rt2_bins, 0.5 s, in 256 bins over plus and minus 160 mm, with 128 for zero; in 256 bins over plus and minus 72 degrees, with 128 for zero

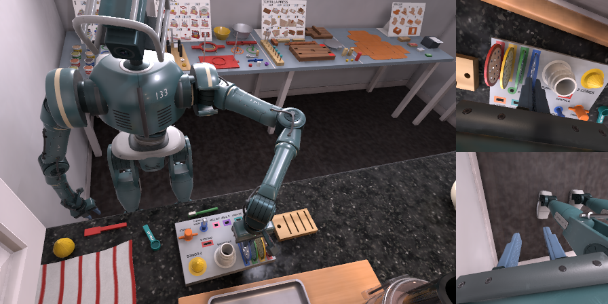R 3 -334 478, -8 26 -96, -21 94 28, 40. L 520 260 1022, 0 0 -100, 1 -100 0, 3. Base. Camera 801 24 1814, -62 26 -74, 27 96 12

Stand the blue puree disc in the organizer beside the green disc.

0 128 128 128 128 128 128 161 128 128 124 128 128 128 255 128 128 128
